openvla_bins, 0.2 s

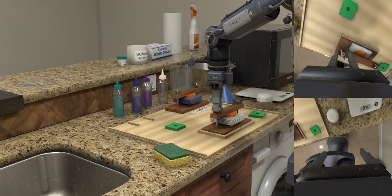R 589 -143 1426, 2 97 24, 79 -17 59, 110. L 228 26 1234, 2 97 25, 38 -24 90, 32. Base. Camera 1347, -2 -97 -24

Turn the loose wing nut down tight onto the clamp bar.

128 128 128 128 128 128 255 128 132 129 128 129 128 0 128 128 128
